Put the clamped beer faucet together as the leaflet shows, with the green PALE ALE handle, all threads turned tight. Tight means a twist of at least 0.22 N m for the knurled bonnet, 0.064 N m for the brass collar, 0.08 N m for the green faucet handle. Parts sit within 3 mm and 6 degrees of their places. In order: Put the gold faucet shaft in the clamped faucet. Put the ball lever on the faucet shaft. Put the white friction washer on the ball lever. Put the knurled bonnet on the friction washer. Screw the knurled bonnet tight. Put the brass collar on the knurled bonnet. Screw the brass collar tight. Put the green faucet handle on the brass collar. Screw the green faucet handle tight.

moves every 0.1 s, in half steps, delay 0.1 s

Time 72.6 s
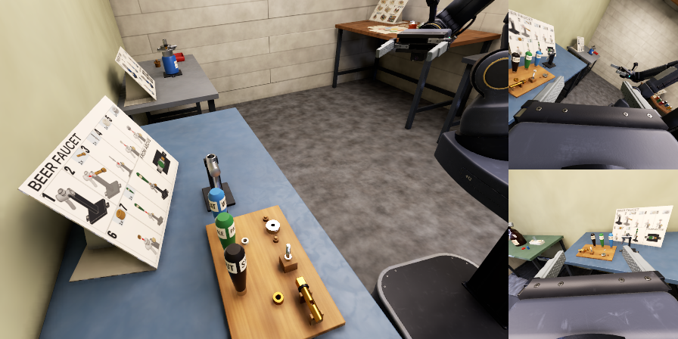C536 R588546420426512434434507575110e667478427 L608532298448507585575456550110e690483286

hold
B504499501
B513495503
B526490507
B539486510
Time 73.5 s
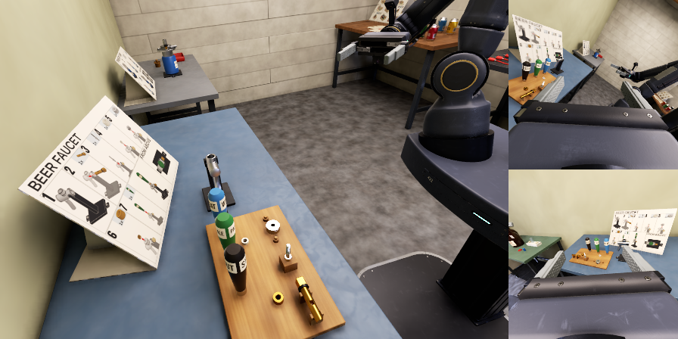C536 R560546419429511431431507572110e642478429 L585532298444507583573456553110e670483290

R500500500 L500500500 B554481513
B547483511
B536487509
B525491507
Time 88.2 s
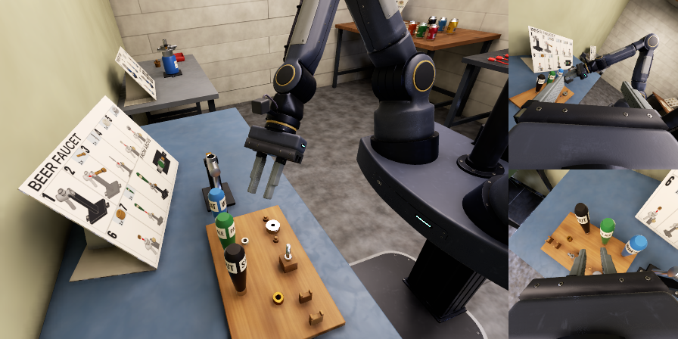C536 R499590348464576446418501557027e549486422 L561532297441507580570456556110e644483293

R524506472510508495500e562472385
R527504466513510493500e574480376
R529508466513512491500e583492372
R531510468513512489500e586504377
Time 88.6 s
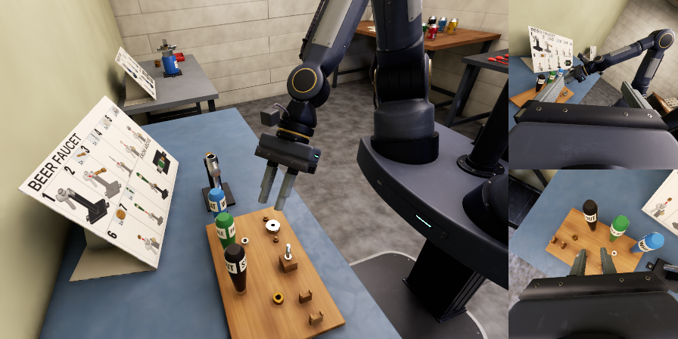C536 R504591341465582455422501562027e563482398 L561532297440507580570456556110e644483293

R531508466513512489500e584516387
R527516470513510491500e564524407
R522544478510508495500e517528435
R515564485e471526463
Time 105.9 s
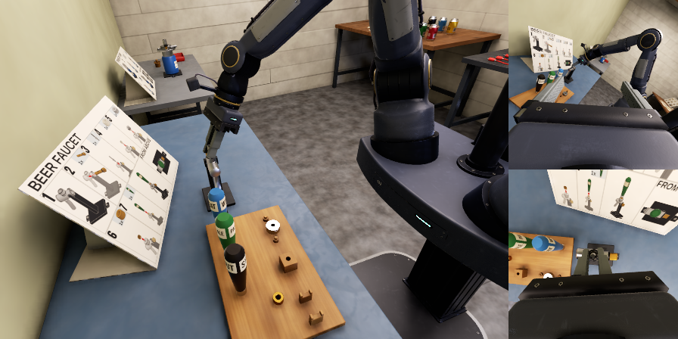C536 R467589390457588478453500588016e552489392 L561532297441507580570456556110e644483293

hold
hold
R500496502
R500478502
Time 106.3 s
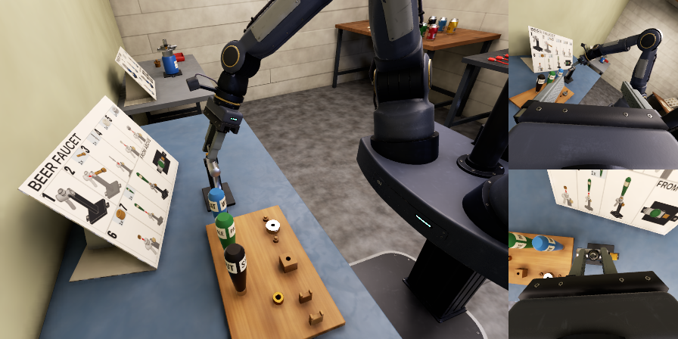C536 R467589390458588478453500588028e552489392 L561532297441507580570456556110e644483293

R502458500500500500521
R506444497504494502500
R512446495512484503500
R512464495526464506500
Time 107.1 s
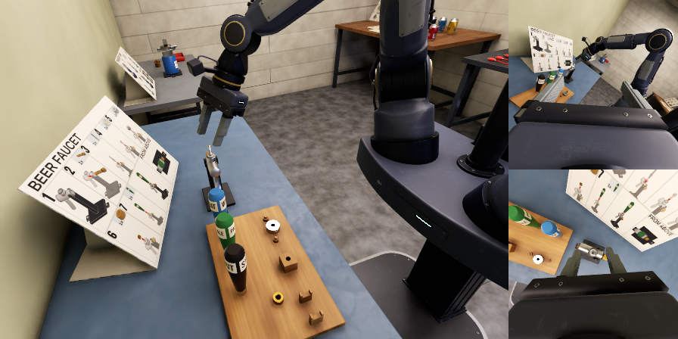C536 R469578388458590485427477564049e561485390 L561532297441507580570456556110e644483293

R512506495544436508500
R512508495542436507500
R512510495542434507500
R514512495542434507500
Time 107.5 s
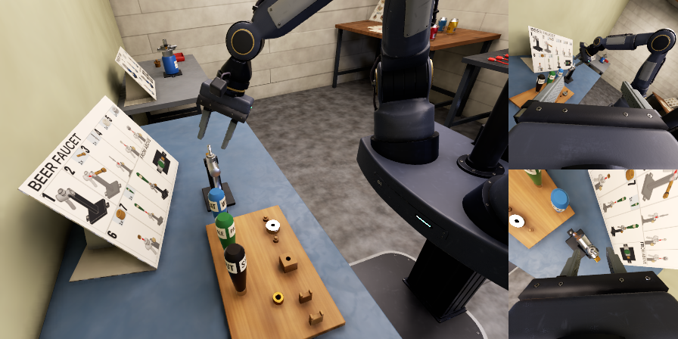C536 R471579387457590494410458513049e563485388 L561532297441507580570456556110e644483293

R513510493542436507500
R513510493542434505500
R513510493542434505500
R513510493540434505500
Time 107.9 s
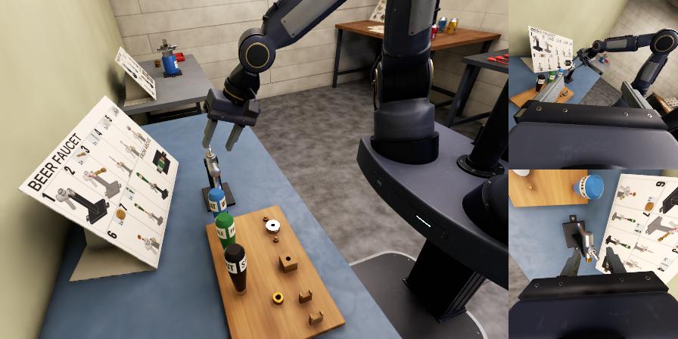C536 R474582385453588501423460450049e565484388 L561532297441507580570456556110e644483293

R513510491540434503500
R513510491540432503500
R513510491540432505500
R513510491538432505500
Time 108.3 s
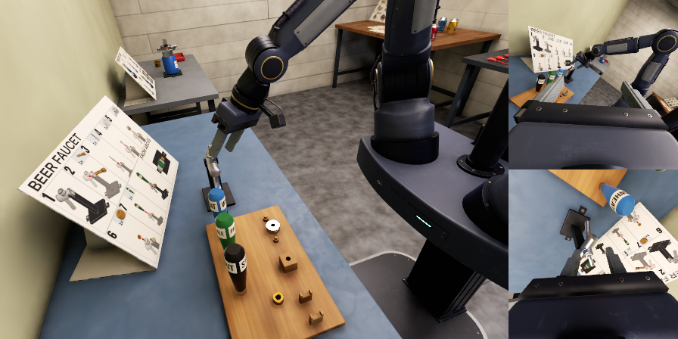C536 R476584383450587503454476415049e566484389 L561532297441507580570456556110e644483293

R513510489538432503500
R513510491538434503500
R513510489538432505500
R515510491536432505500
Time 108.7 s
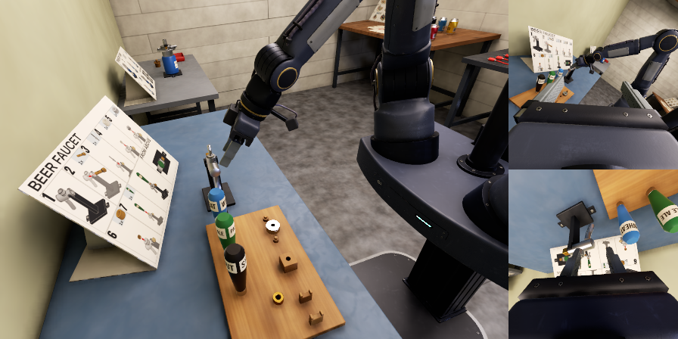C536 R479587380446584501508506400049e566483392 L561532297441507580570456556110e644483293

R515510489536430505500
R513510489536430505500
R513510487534432507500
R515512489534432507500
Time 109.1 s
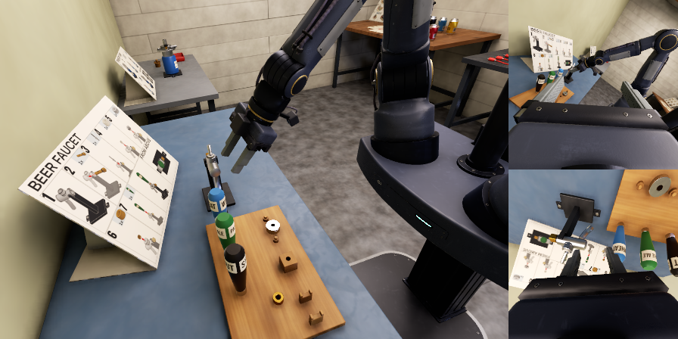C536 R481589378444582495549529418049e565482395 L561532297441507580570456556110e644483293

R515512487534430507500
R515512487534428507500
R515510487531430509500
R517510487531428509500
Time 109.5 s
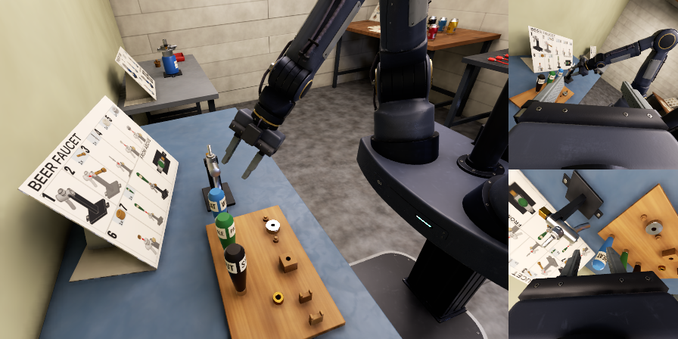C536 R484592375444582486579547461049e562482399 L561532297441507580570456556110e644483293

R519512488531428511500
R517512487529430512500
R517512485527430512500
R517512487527430512500
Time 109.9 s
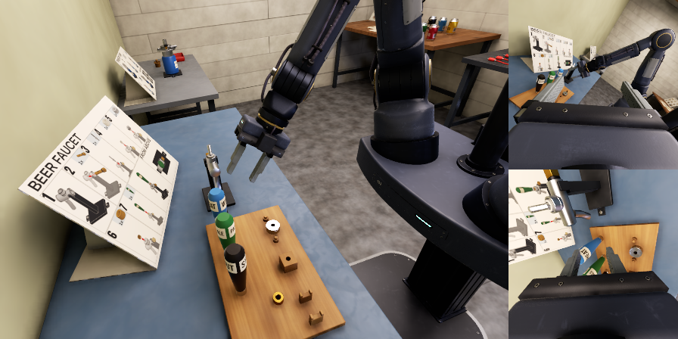C536 R487594372448582476581557518049e559482404 L561532297441507580570456556110e644483293

R517512489525430512500
R517510489521438512500
R513506491517446511500e474510546
R515508489517446511500e489506507
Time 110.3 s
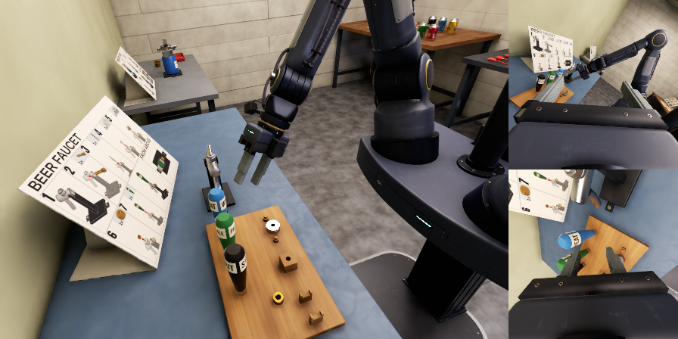C536 R490597369454583467555555562049e553483412 L561532297441507580570456556110e644483293

R515510489519440514500e495504490
R521514488523430516500e493504487
R519512490521428518500e488506497
R519512490519426518500e486508501
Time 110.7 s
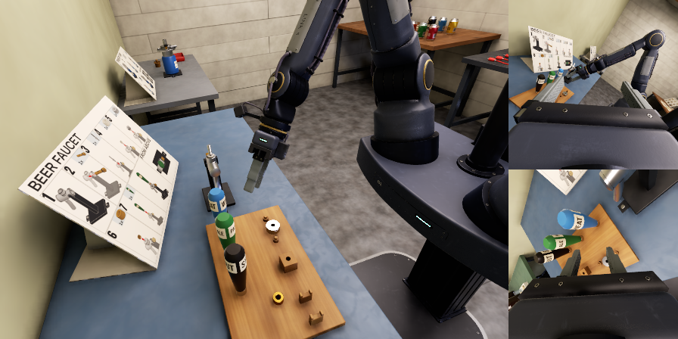C536 R493599366462584460516548586049e551485413 L561532297441507580570456556110e644483293

R519512488518426520500
R519512488516428521500
R519512488516426521500
R519512490516426521500
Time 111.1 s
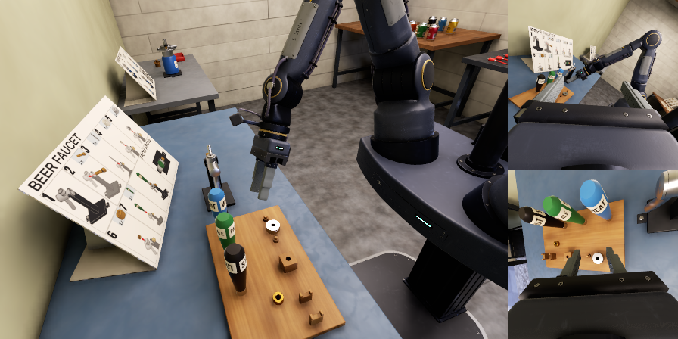C536 R497602363473585454463534586049e548486414 L561532297441507580570456556110e644483293

R519510490514426521500
R519512490514426521500e487508491
R519512492512428521500e487510489
R517516493512428521500
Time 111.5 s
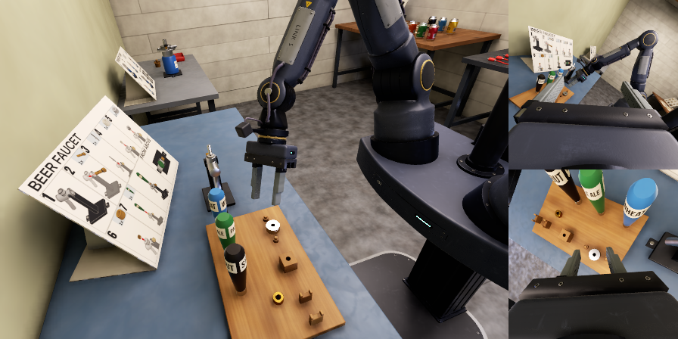C536 R501605361485587453419517556049e545488413 L561532297440507580570456556110e644483293

R515524493510436519500
R513532493507452515500
R508538497503474508500
R504534500
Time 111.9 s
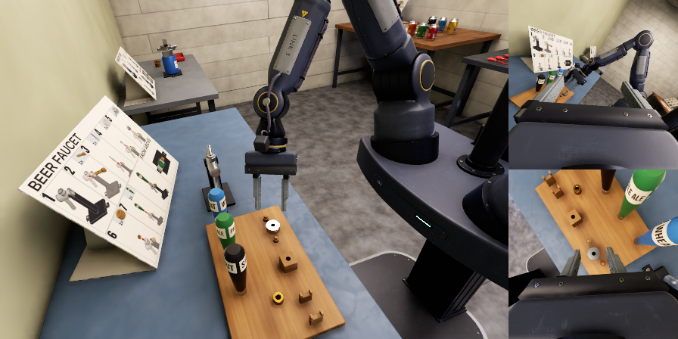C536 R504610359495589455401501514049e540492411 L561532297440507580570456556110e644483293

R502520502500500500500
R502506502
hold
hold
hold
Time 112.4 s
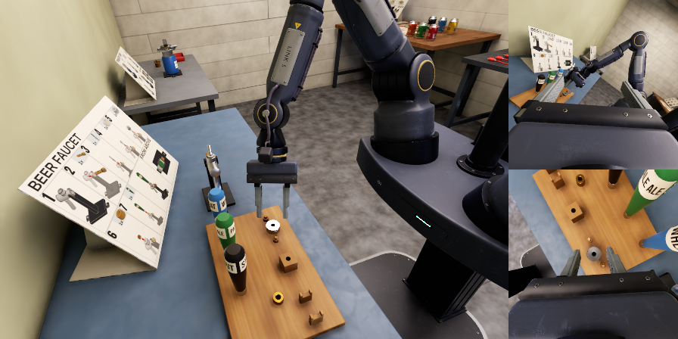C536 R504615359495589455401500511049e536495411 L561532297440507580570456556110e644483293

R502514502
R502528502
R500536500
R500536500
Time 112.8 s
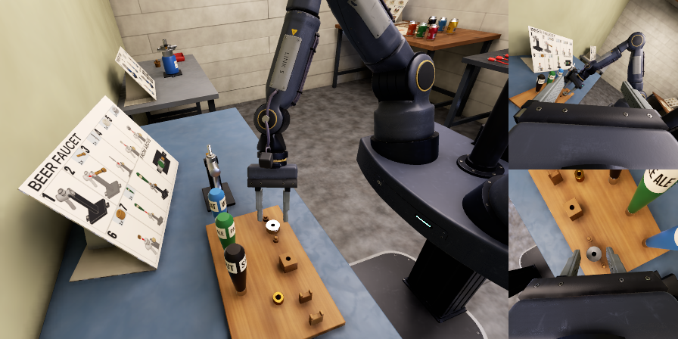C536 R504619359495589455401500511049e534497411 L561532297440507580570456556110e644483293

R502530502
R502520502
hold
hold
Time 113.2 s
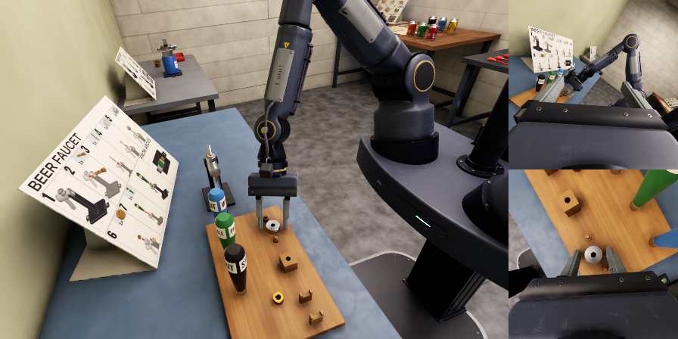C536 R504625359495589455401500511049e529502412 L561532297441507580570456556110e644483293

hold
R502500502500500500460
R502500502500500500460
R502500502500500500460
hold
R500498500500500500461
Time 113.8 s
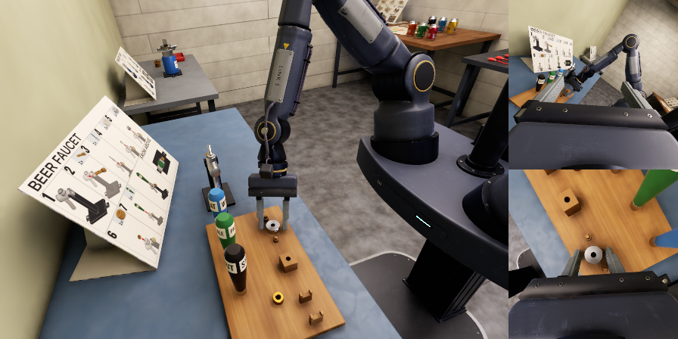C536 R504625359495589455401500511039e528502412 L561532297441507580570456556110e644483293

hold
hold
hold
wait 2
R502478502
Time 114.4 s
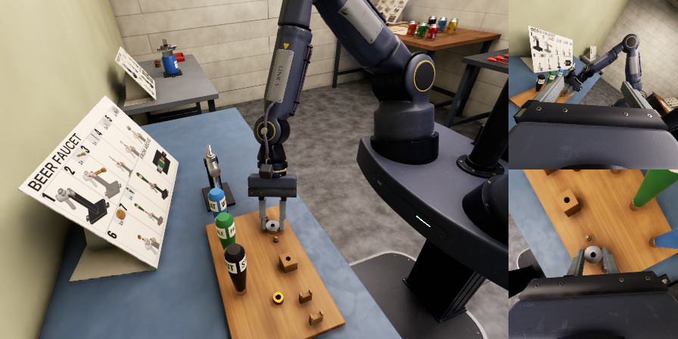C536 R504625359495589455401500511033e529502412 L561532297441507580570456556110e644483293

R500456504
R491436513500504500500
R478426528500510500500
R460422545500516500500
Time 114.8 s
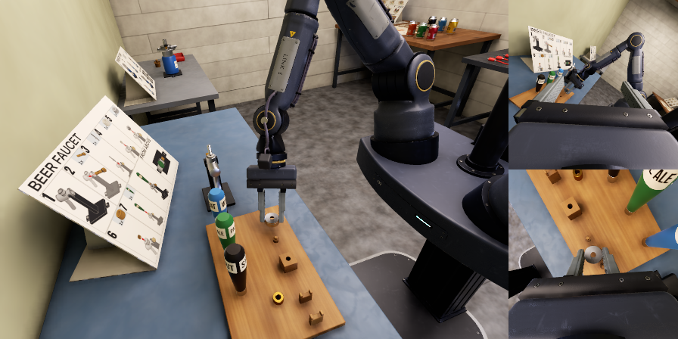C536 R503617360495589455401500512033e535496411 L561532297441507580570456556110e644483293

R449424558500520500500
R445428564500522500500
R443428563500522500500
R443428563500522500500
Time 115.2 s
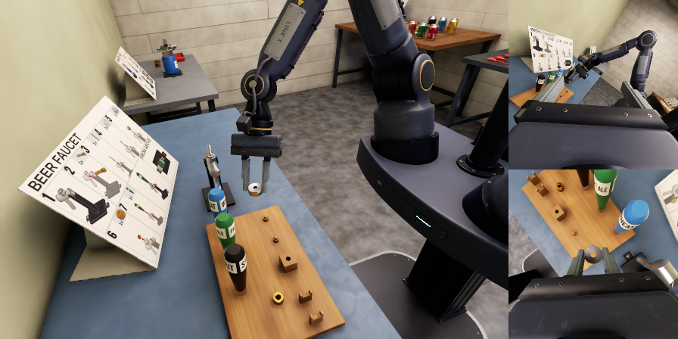C536 R493601371489589456403500525033e545488415 L561532297441507580570456556110e644483293

R445428564500524500500e528484504
R445428564500524500500e524486500
R445428562500522500500
R445432562500522500500e510494499
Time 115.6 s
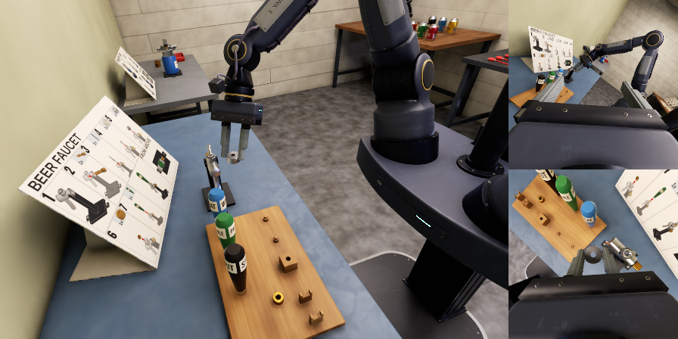C536 R479584386481589459410501543033e552484418 L561532297440507580570456556110e644483293

R451446556500520500500e503498490
R469478536500514500500e493504489
R489514515e487508493
R498520506
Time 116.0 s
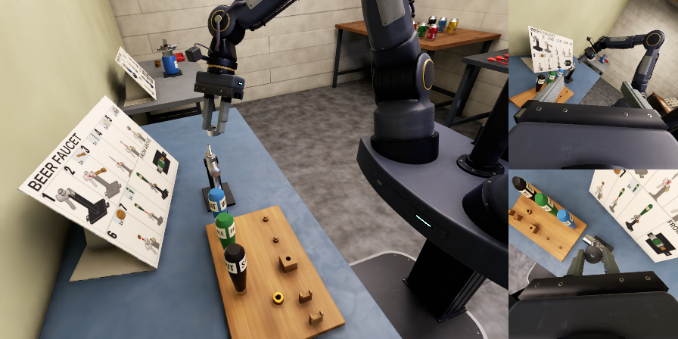C536 R471576395477589462416501554033e551484416 L561532297441507580570456556110e644483293

R502508502
hold
hold
hold
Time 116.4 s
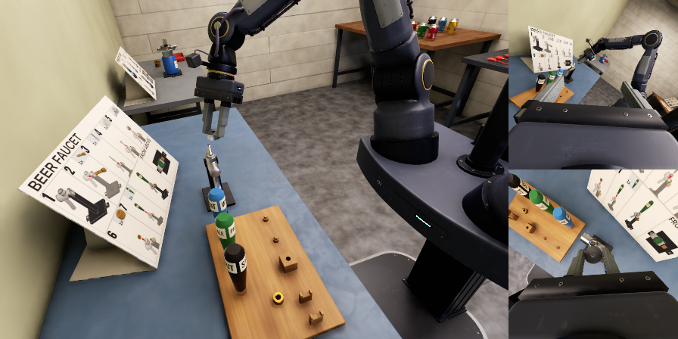C536 R470578395476589462416501554033e551485416 L561532297441507580570456556110e644483293

R493500487
R486504475
R486510473
R490516481500500502500
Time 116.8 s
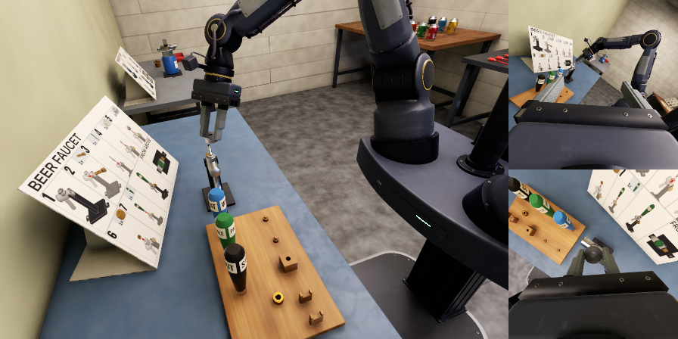C536 R468579392477589462416501554033e549485414 L561532297440507580570456556110e644483293

R497522492
R500526500
R502530502
R502530500
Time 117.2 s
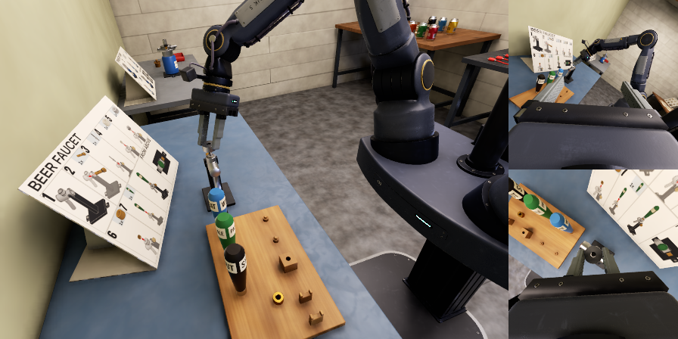C536 R467584390476589462416500554033e546487412 L561532297441507580570456556110e644483293

R502526500
R502518502
R502510502
hold
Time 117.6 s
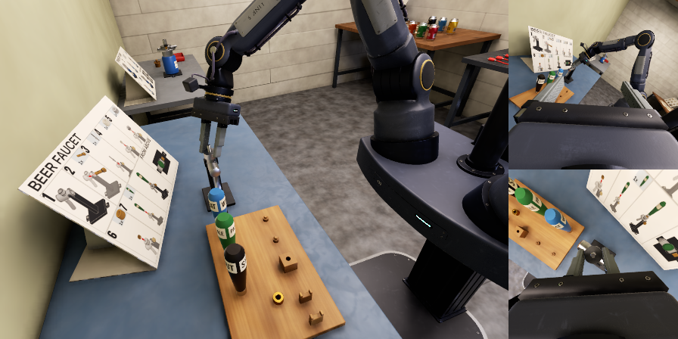C536 R467589390475589462416500554033e544489412 L561532297440507580570456556110e644483293

hold
hold
hold
R502500500500500500500
R502498500500500500511
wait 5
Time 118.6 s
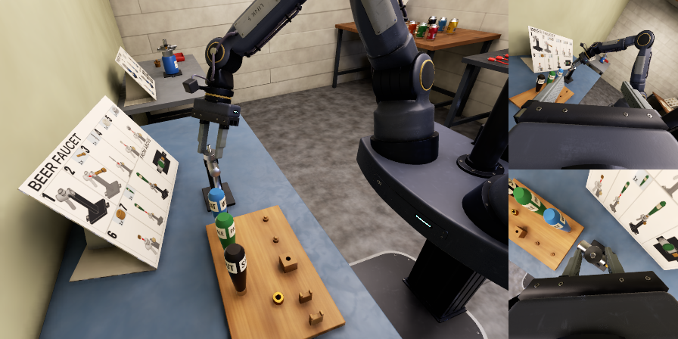C536 R467589390475589462416500554044e544489412 L561532297441507580570456556110e644483293

hold
R500500502504500496500
R502502502511500493500
R502502502519500488500
R502502502525500484500e493518433
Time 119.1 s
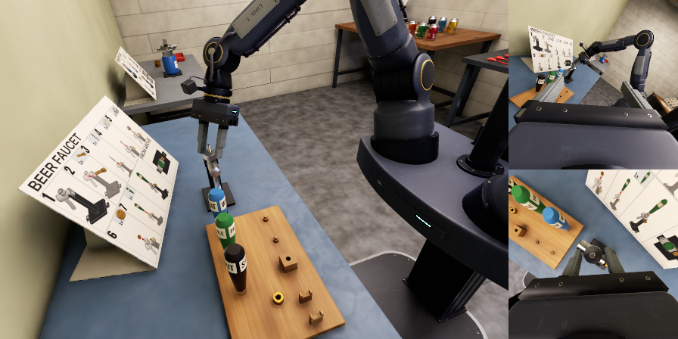C536 R467590390478591465416500554044e543490409 L561532297440507580570456556110e644483293

R502502502530500482500e491526417
R504502502530500480500e489534413
R504500504530500482500e489540417
R502502504527500484500e488542427
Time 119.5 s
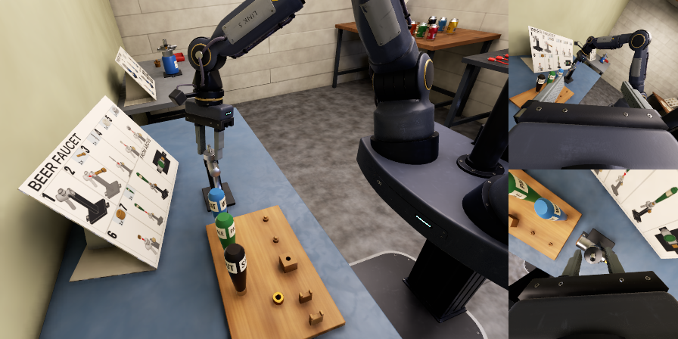C536 R467590390490598484416500554044e542495394 L561532297440507580570456556110e644483293

R502500504521500488500e488538445
R502500502513494491497e491528463
R504500502506462497500e496524470
R502500502502428498500e498514480
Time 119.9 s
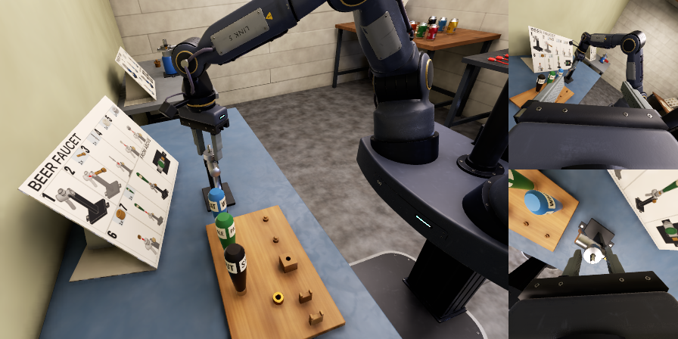C536 R467591390499600499415500553044e540502382 L561532297440507580570456556110e644483293

R502500502500402500500e499510488
R500498502498392500500e498504496
R502500502500388500500e498502500
R502498502500384500500e498500502
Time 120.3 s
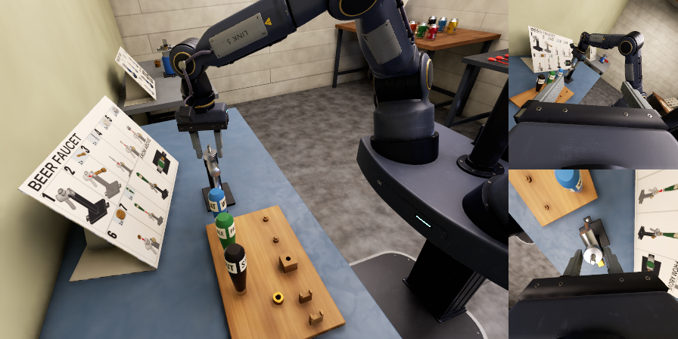C536 R468591390500600500400500492041e540504379 L561532297441507580570456556110e644483293

R502500502500388500500
R502498502500386500500
R502498502500394500500
R502498502500410500487e496490524
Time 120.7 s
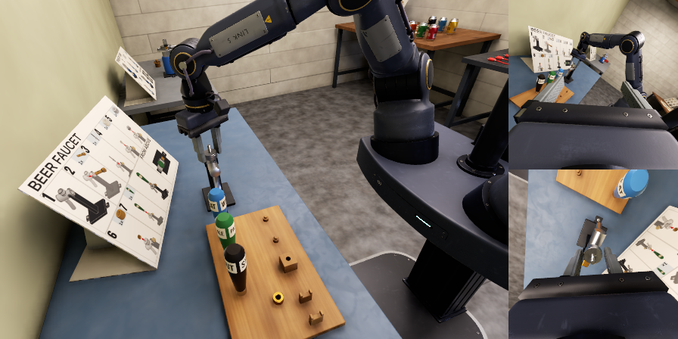C536 R468591390500600500447500415041e539501384 L561532297441507580570456556110e644483293

R500500502500442500500
R500498500500472500500
R502498500
R502498502498506500500
